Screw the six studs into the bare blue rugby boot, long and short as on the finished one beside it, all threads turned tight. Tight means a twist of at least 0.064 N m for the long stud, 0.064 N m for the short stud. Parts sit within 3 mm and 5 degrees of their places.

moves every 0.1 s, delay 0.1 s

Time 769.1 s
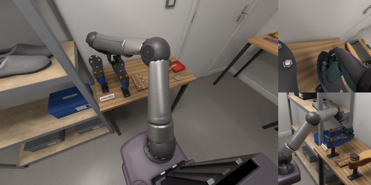C553 R460615403500600500552500585006t518532606i519562608m507544566r490540558l478540553e519548326

R501499500500431500500m500500501r500500501
R501499501500428500500m500500504r500500502l501499503e566511506
R500498501501428501500i500501500m500500504l501499504
R500498501501430501500r500500502l501499502e564546533
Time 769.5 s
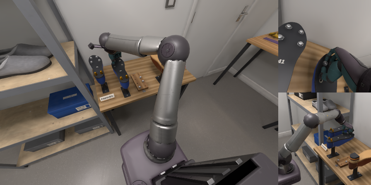C553 R460615404501600498488502599012t517528606i518566607m507543567r490540559l478540554e534546324

R500497502501431502500r500500502l500500501
R500497502501430502500
R501497502501428502500e517578551
R501498501500434502500t500505500i500495500m499500504r500501504l501500503
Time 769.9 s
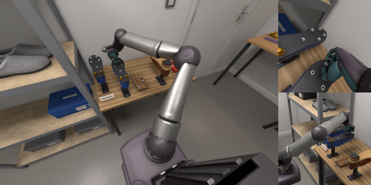C553 R459615404502600499422502563013t517528606i518567608m507544570r490540562l478539556e552562336

R501500500500452502500
R500500499500472502500i500495500
Ri500495500m500500501l500500501
Rt500496500i501495500
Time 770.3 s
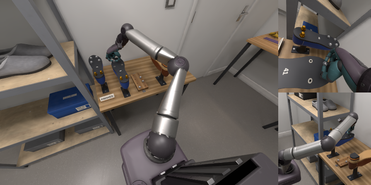C553 R459615404501600500401501512007t517531606i518563608m506543574r490540565l479539559e551580346

Rt500498500i500499499
Rt501502498i501497497m500500499r500500499l500500499
Rt501507497i501493495m500500497r500500497l501500497
Rt501508497i502492496
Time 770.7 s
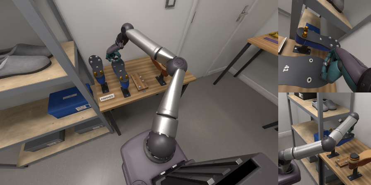C553 R459615404500600500400500505007t518530606i518561608m506543574r490541566l478539560e550580347

R501499499500509500500t501508498i502491496m500500497r500500497
R502500499500530500500i502490496m500500497r500500497l501500497e515477483
R502500499500551500500t500508497m500500497
R502501498500563500500m500500497r500500497e505437457
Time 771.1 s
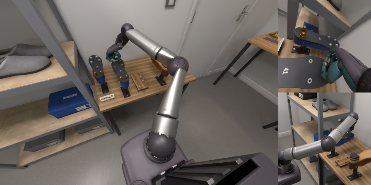C553 R459614404500600500400500510005t518532606i519560608m506543570r490540562l479539557e552578345

R502501498501567500500i501490495m500500497r500501497l500500498
R502502497501568501500e464430451
R502502497501569501500m500500497r500501497l500500498
R503501497501571501500e439455465
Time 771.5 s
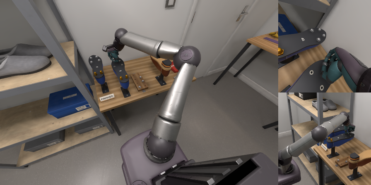C553 R459614404501600499435501576004t518533606i518560608m506543566r490541558l479539553e549557332

R503501497501573501500
R503500497502575500500m500501498r499501499l500501499e434491494
R502500497502573499500t500506497i501491496m500501499
R502500496502555499500t500502499i501497499r500501500
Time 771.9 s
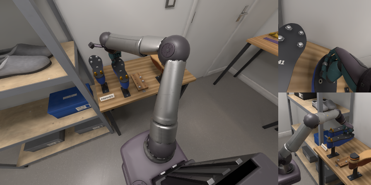C553 R459615404499600498508502600004t518533606i518561608m506544564r490541557l479540552e530546323

R501500497502531499500t499499500i500501500m500499501r501499500l500499501
R502500498501494499500t500496501i500503500
R502500499500462500500t499494501i499505500e532491492
R502499500500440500500
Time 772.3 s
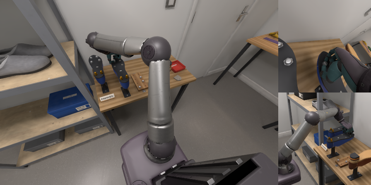C553 R460615404500600500548500588006t518532606i518562608m506543564r491541557l478539552e519547325

R501499500500430500500t499498500m500500502r500500502l501500501e562501499
R500499500500428500500m500500503l501500502
R499499501501429501500i500501500e566534526
R499498501501430501500
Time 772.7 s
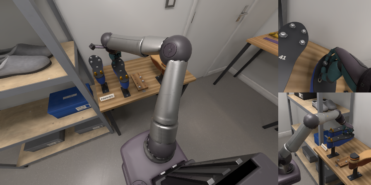C553 R460615404501600498481502598012t517527606i517566607m506543566r491541558l479539553e536547324

R500498502501431502500e551567547
R500497502501430502500
R501498502500428502500i500501501
R501499501500439502500t500505500i500496500m500500507r499499507l500500505e491564542
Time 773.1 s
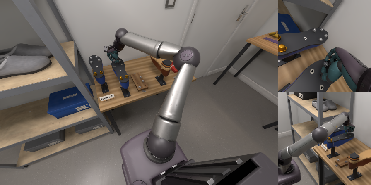C553 R459615404502600499418502557013t517527606i517567608m506543567r491541559l479539554e552564337

R500500499500459502500i500495500
hold
Ri500495500m500501502
Rt500497500i500495500
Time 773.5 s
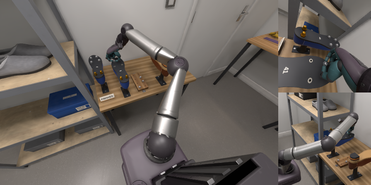C553 R459615404500600500400500507007t517531606i518563608m506543573r490540565l479539559e550580347

R500499500500499500500i500499500
R501499500500511500500t501501499i501497498
R502499500500531500500t501506497i501494496m500500497r500500497l500500498
R502499499500550500500t501509496i502492495l501500497
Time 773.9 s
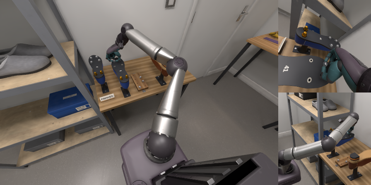C553 R459615404500600500400500507008t517529606i518561608m506544574r490540566l479539559e550580347

R502499498500561500500m500500497r500500497e503437457
R502499497501566501500t501508497i502490495m500500497r500500497l501501497
R502500497501567501500m500500497e464431450
R502500496501568501500m500500497r500500497l500500498
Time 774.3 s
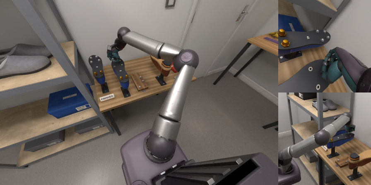C553 R459615404501600499422502562005t518532605i519561608m506544570r490540562l479539556e552562335

R502500497501568501500t500507497m500500497r500501497l500500498e440455464
R502499497502569501500m500500497l500500498
R502499497502569500500e439489492
R501499497502569500500m500500497r500501498l500501498
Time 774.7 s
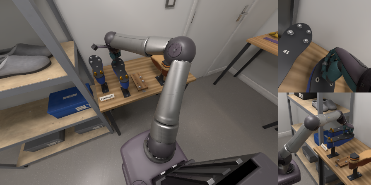C553 R459615404500600498475502597005t518533606i518561608m506544567r490540559l479540554e535546323

R501499497502569500500
R500499496502558499500t500504499i501495498m500500499r500500499l500500499e450519516
R500499497501538499500t500500499i499500500m500500502r500499501l500499501
R501499497t500498500i500502500m500500502
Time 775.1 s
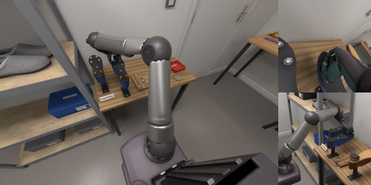C553 R460615404499600500555501584005t518533606i519561608m506544564r490541557l478541552e517548325

Rt500495501i500504499r500500501
Rt500495500i500504499
Rt500497500i500503500
Rm500500503r500500502l501500502
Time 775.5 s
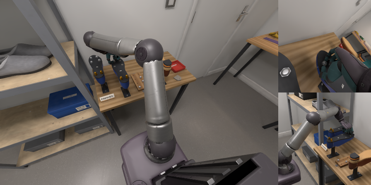C553 R460615403500600500568500574011t518529606i518564607m506544566r490540558l478540553e513550327

Rt499500500i499501500m500500506l501499504
Rm500500506r500501504l501500503
R501499500500489500500m500500505r500500504l500500502
R501499501500469500500m500500503r500500504l500500502
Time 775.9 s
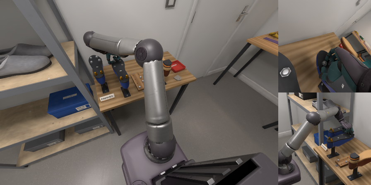C553 R460615403500600500568500573012t518528606i517566608m506543571r490541561l479539556e513550327

R502499501500451500500m500500502l500499502e541483485
R502499500500440500500r500500502l500500502
R501499500500436500500r500500502l500500502e556491490
R500499500501434500500
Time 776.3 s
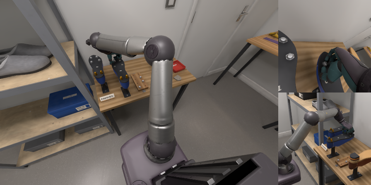C553 R460615404500600499531501595012t517528606i517567607m506543574r490541564l478539558e523546323

R500499500501434501500e562516513
R500498500501434501500
R500498501501434501500i500500501e560552538
R500498501501434502500
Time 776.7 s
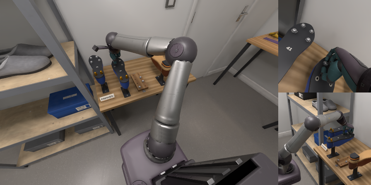C553 R459615404502600499460502592012t517528606i517566607m506543574r490541566l478539559e541549326

R501498502500433502500
R501498501500433502500i500501501
R501499501500444502500t500504501i500495500e495560540
R500499499500463502500
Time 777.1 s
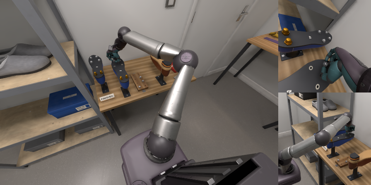C553 R459615404502600500409501541012t517528606i517567608m506543574r490541566l478539559e553569340

Ri500494500
R501499499500493500500t500503500i501495500
Ri501495500
Rt500499499i500498499
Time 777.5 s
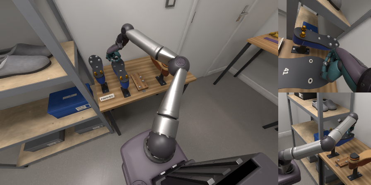C553 R459614404500600500401500511006t517532607i518562609m506543574r490541566l478539559e551579346

R501500499500512500500t501501498i501496497m500500499r500500499l501500499
R501500499500535500500t501505496i501493495m500500497r500500497l501500497
R502499498500554500500t501508496i502491495e509446464
R502499498501564500500m500500497r500500497
